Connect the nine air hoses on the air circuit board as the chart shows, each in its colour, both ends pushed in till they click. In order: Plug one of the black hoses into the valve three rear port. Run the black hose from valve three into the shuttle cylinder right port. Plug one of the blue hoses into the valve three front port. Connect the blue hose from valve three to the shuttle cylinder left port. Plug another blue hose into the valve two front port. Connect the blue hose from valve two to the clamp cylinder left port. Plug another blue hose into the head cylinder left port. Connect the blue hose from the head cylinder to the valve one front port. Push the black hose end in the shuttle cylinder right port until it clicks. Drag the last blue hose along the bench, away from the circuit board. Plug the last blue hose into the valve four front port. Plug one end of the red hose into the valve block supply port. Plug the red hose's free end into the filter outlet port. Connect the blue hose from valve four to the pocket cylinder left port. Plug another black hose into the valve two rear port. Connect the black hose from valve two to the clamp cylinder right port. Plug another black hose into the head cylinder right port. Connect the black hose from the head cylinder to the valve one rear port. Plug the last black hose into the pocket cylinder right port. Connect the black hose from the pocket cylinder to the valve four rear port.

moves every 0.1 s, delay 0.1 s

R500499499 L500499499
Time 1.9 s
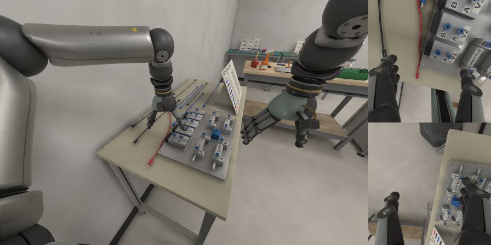C537 R565564317500600501402499521126t500425645i523574647m500574647r477574647e608493256 L481583354500600500598500478126t500576645i523426647m500426647r477426647e420506313 E513537

R500498499 L500498499
R500495499e499496502 L500495499e502496501
R499490499e499490502 L499490499e501491501
R499485498e500485502 L499485498e501486501
R500481498e500482502 L500481498e501482501
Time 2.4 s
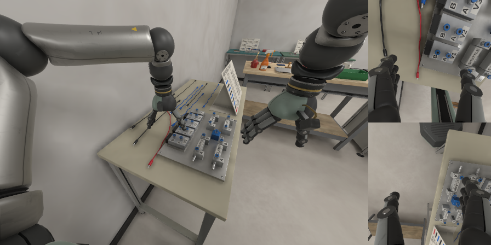C537 R565564317500600501402499521126t500425645i523574647m500574647r477574647e608492255 L481583354500600500598500478126t500576645i523426647m500426647r477426647e420506312 E513537

R500477499e499479502 L500477499e502479501
R500473499e497477501 L500473499e503477500
R500473499e497477501 L500473499e503477500
R499476499e498478502 L500476499e502479501
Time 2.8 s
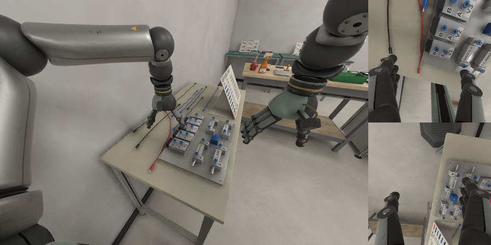C537 R565563317500600501402499521126t500425645i523574647m500574647r477574647e608492255 L481582354500600500598500478126t500576645i523426647m500426647r477426647e420505312 E513537

R499479499e499479502 L500479499e502480501
R500480499e499480502 L499480499e502480501
R500479499e499480502 L500478499e502480501
R500479498e500480502 L500478499e502480501
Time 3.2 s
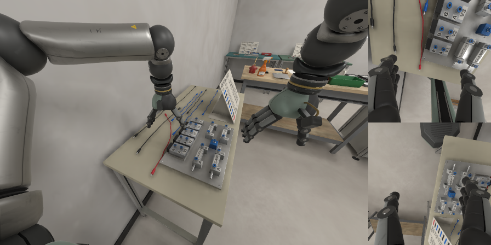C537 R565562317500600501402500521126t500425645i523574647m500574647r477574647e608492255 L481582354500600500598500478126t500576645i523426647m500426647r477426647e420505312 E513537

R499479498e499480502 L500479499e502480501
R499479499e499480502 L500479499e501480501
R500478499e499479502 L499478499e501480501
R500480499e500480502 L499480499e501480501
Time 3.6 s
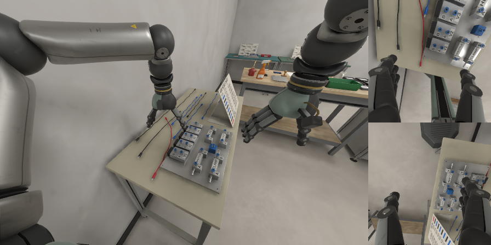C537 R564562317500600501402499521126t500425645i523574647m500574647r477574647e608492255 L481581354500600500598500478126t500576645i523426647m500426647r477426647e420505312 E513537

R500479499e499480502 L500479499e502480501
R500480499e499481502 L500480498e502481501
R500478499e499480502 L500479498e502481501
R499479498e499480502 L500479499e502480501
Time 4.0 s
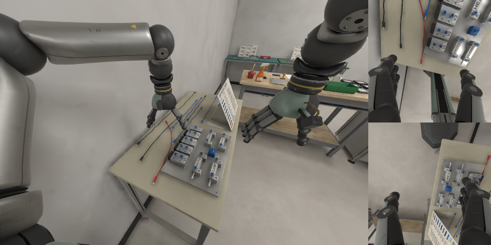C537 R565562317500600501402499521126t500425645i523574647m500574647r477574647e608492255 L481581354500600500598500478126t500576645i523426647m500426647r477426647e420505312 E513537

R499479498e499480502 L500479499e502480501
R500480499e499480502 L499479499e502481501
R500481499e499481502 L499480498e501482502
R499480499e499480502 L500480499e502481502
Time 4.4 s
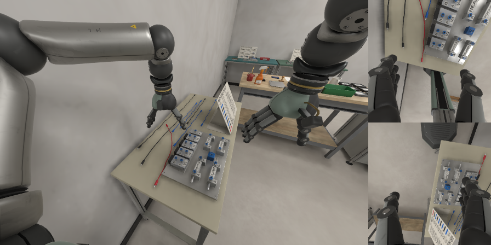C537 R565562317500600501402499521126t500425645i523574647m500574647r477574647e608492255 L481581354500600500598500478126t500576645i523426647m500426647r477426647e420505312 E513537

R499478498e499480502 L500478499e502479501
R500478498e499480502 L500479498e502480501
R500480499e500481502 L500480498e502481501
R500484499e501482503 L500483499e501483502
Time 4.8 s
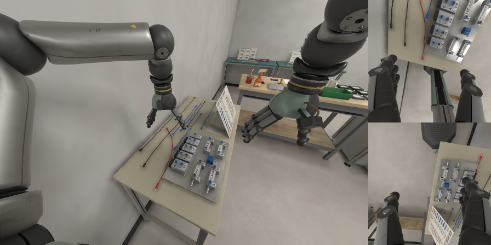C537 R565562317500600501402500521126t500425645i523574647m500574647r477574647e608492255 L481581354500600500598500478126t500576645i523426647m500426647r477426647e420505312 E513537

R500488499e501485503 L500487499e501485503
R500492499e501491503 L499493499e501491502
hold
hold
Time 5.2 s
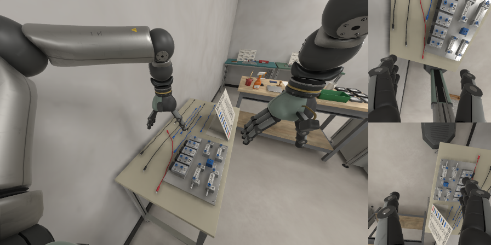C537 R565564317500600501402499521126t500425645i523574647m500574647r477574647e608493256 L481583354500600500598500478126t500576645i523426647m500426647r477426647e420506313 E513537

R499499498
L500498498 E494510
E482530
E472547
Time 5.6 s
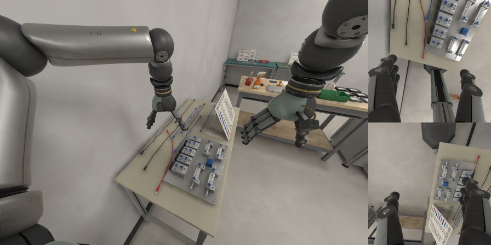C538 R564564317500600501402499520126t500425645i523574647m500574647r477574647e608493256 L481583354500600500598500479126t500576645i523426647m500426647r477426647e419506312 E512538

E472548
hold
hold
hold
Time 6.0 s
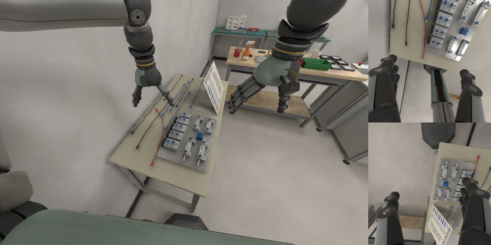C548 R554560326500600501400499510126t500425645i523574647m500574647r477574647e605489269 L468580353500600500599500489126t500576645i523426647m500426647r477426647e411502305 E506548

hold
hold
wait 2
B500499501
B498494505
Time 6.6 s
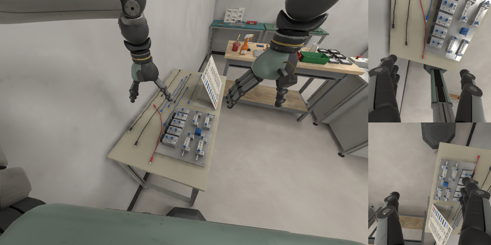C549 R553560326500600501400500509126t500425645i523574647m500574647r477574647e604489271 L466579353500600500600500490126t500576645i523426647m500426647r477426647e410502304 E506549

B496485512
B494475520
B493467527
B491460533
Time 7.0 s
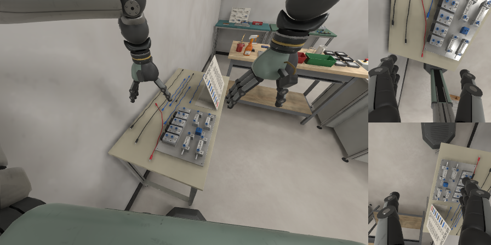C549 R554560326500600501400500509126t500425645i523574647m500574647r477574647e605489269 L467579353500600500600500490126t500576645i523426647m500426647r477426647e411502305 E506549

B490452539
B489446543
B488441547
B487437551
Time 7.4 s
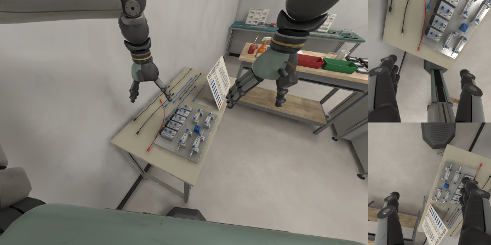C549 R554560326500600501400500509126t500425645i523574647m500574647r477574647e603489270 L467579353500600500600500490126t500576645i523426647m500426647r477426647e409502307 E506549

B487433555
B487433555
B486431556
B486434554
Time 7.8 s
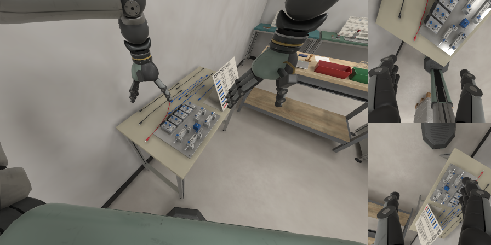C549 R553560327500600501400500509126t500425645i523574647m500574647r477574647e602489270 L466579353500600500600500490126t500576645i523426647m500426647r477426647e409502308 E506549

B487434553
B488438550
B488441548
B489448543
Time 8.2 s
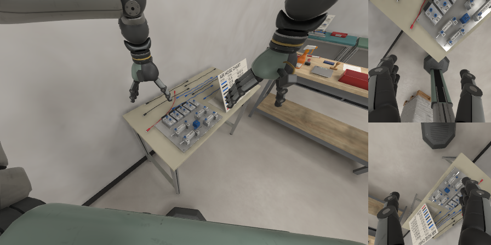C549 R553560327499600501400499509126t500425645i523574647m500574647r477574647e602489270 L466579353500600500600500490126t500576645i523426647m500426647r477426647e409502308 E506549

B490454538
B491461532
B493468526
B495478518
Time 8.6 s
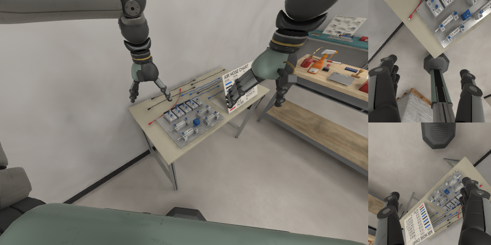C549 R553560327499600501400499509126t500425645i523574647m500574647r477574647e602489271 L466579353499600500600501490126t500576645i523426647m500426647r477426647e409502306 E506549

B497486511
B499494505
B502496503
R498499499 B504492506
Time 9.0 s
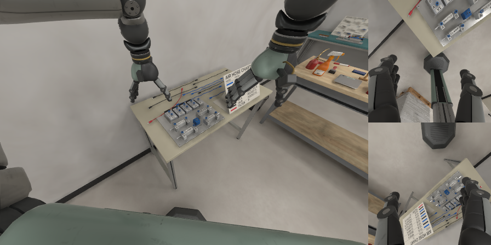C549 R553560327499600501400499509126t500425645i523574647m500574647r477574647e603489271 L466579353499600500600501490126t500576645i523426647m500426647r477426647e409502305 E506549

B507485511
B510478516
B514471520
B517466524
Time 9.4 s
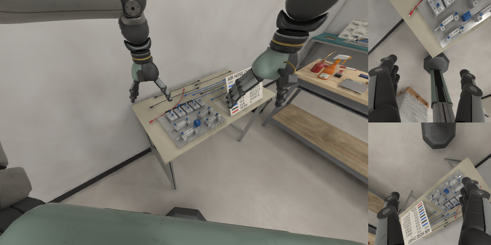C549 R554560327500600501400500509126t500425645i523574647m500574647r477574647e604489270 L467579353500600500600500490126t500576645i523426647m500426647r477426647e411502305 E506549

B519461528
B521457531
B524451535
B526449537
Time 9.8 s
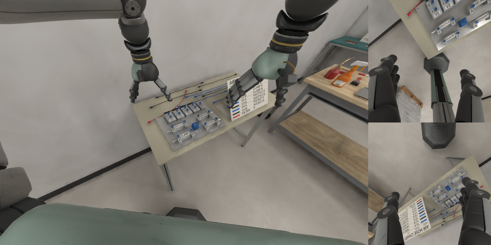C549 R554560327500600501400500509126t500425645i523574647m500574647r477574647e603489269 L466579353500600500600500490126t500576645i523426647m500426647r477426647e409502305 E506549

B528444541
B530442542
B531439543
B532438545
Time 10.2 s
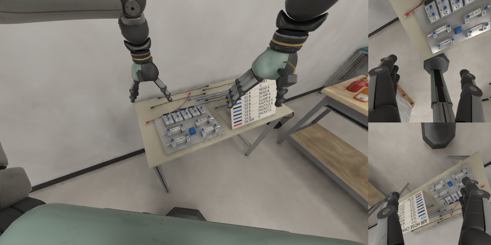C549 R554560327500600501400500509126t500425645i523574647m500574647r477574647e602489268 L466579353500600500600500490126t500576645i523426647m500426647r477426647e408502305 E506549

B533436547
B533436546
B534434548
B533435547
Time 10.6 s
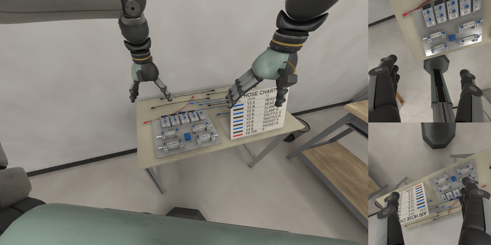C549 R554560327500600501400500509126t500425645i523574647m500574647r477574647e605489271 L466579353500600500600500490126t500576645i523426647m500426647r477426647e410502305 E506549

B532437546
B532438545
B530442543
B529443541
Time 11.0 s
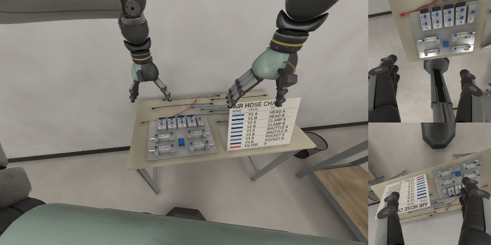C549 R553560327499600501400499509126t500425645i523574647m500574647r477574647e601489268 L466579353499600500600501490126t500576645i523426647m500426647r477426647e407502305 E506549

B527447539
B524451535
B521456532
B519461528
